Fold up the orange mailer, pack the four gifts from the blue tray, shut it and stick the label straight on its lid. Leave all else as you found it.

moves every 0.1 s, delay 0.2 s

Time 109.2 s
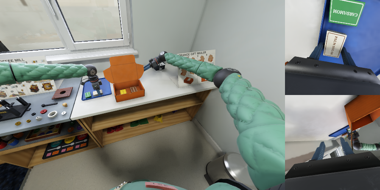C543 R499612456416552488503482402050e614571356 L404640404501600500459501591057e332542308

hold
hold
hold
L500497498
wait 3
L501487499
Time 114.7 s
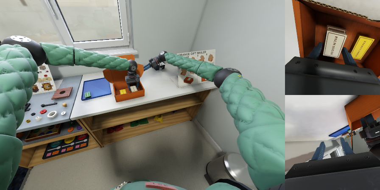C543 R499612456416552488503482402050e613571355 L478635411500600500405500469064e379533345

L479461489500498500500e483484488
L466470482500498500500e472488482
L455484476500497500500e463496477
L450492474500497500500e460501474
L450494474500497500500e460503472
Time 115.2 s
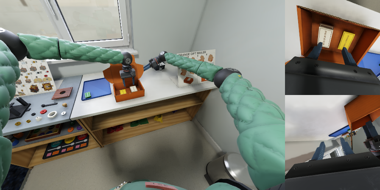C543 R499612456416552488503482402050e613571355 L468620406500600501406500467064e370525339

L451494474499497500500e462503471
L450493474499497500500e463502469
L450494476500497500500e464506468
L448496478500497501500e466506467
L446497482500497501500e468508467
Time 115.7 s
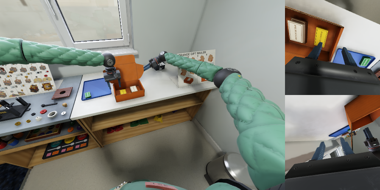C543 R499612456416552488503482402050e613571355 L442617393501600501408501462064e348523321

L446498487499497500500e471510468
L445500491499497500500e473511469
L445501496500497500500e478513473
L448504505500497501500e484511480
L449507512500497501500e490511488
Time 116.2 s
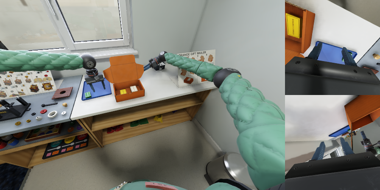C543 R499612457416552488503482402050e614572356 L414617386501600500410501457064e329527300

L450509517500497501500e494511494
L452509518500497500500e496510497
L460508515500497500500
L471504511
L485501506
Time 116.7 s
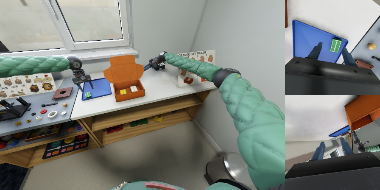C543 R499612457416552488503482402050e614572356 L388622393501600500412501452064e322532290

hold
hold
hold
hold
hold
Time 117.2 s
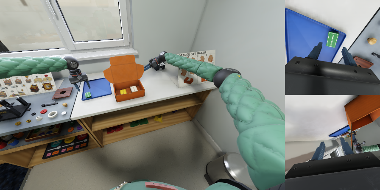C543 R499612457416552488503482402050e614572356 L382623396500600500413501451064e321533289

L502498499
L503497498
hold
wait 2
L501509499
L501520500500499501492
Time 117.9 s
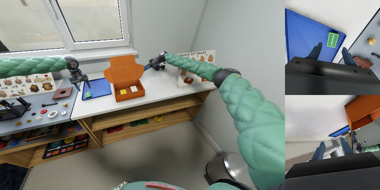C543 R499612457416552488503482402050e614572356 L383623396500600500413501451064e321533289

L501532500e508511517
L501536500e509510518
L500530499
L501520499
L501508499
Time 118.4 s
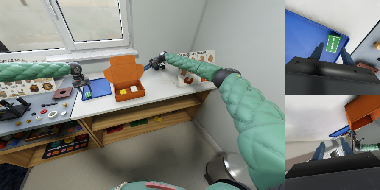C543 R499612457416552488503482402050e614571356 L383634396500600500413500451056e322536292

hold
hold
L501498499500500500483
hold
hold
hold
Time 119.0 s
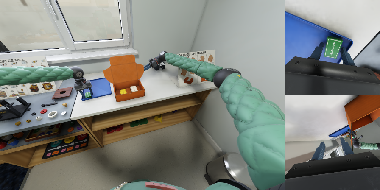C543 R499612457416552488503482402050e614571356 L383640396500600500413500451056e323538293

hold
hold
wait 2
L501487499
L502475498
L511462495500501500500
